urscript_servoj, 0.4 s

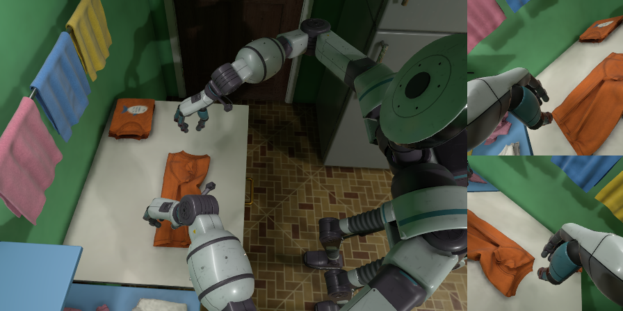R joints 93 69 -65 118 -126 62 -136, 723 -309 960, 9 1 -100, 99 14 9, 27, tips 22 34 153, 30 82 155, 6 82 155. L joints 106 44 -83 112 47 -66 57, 765 72 930, 8 -2 -100, -96 28 -8, 28, tips 21 -34 153, 30 -82 154, 6 -82 154. Torso joints 416. Base. Camera 547 546 1963, 1 -59 -81, -100 -4 1
servoj([1.6155, 1.2057, -1.1342, 2.0594, -2.2032, 1.0839, -2.3675]) # right
rq_move(197) # right
set_thumb([0.022, 0.034, 0.153]) # right
set_index([0.030, 0.082, 0.155]) # right
set_middle([0.006, 0.082, 0.155]) # right
servoj([1.8473, 0.7708, -1.4471, 1.9461, 0.8117, -1.1560, 1.0021]) # left
rq_move(195) # left
set_thumb([0.021, -0.034, 0.153]) # left
set_index([0.030, -0.082, 0.154]) # left
set_middle([0.006, -0.082, 0.154]) # left
set_torso([0.416])
set_base([0.000, 0.000, 0.0000])

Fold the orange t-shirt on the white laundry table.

servoj([1.6156, 1.2057, -1.1339, 2.0584, -2.2012, 1.0835, -2.3687]) # right
set_thumb([0.021, 0.034, 0.154]) # right
set_middle([0.006, 0.081, 0.155]) # right
servoj([1.8474, 0.7709, -1.4474, 1.9453, 0.8123, -1.1563, 1.0012]) # left
set_middle([0.006, -0.083, 0.154]) # left
set_base([0.028, -0.056, 0.0007])
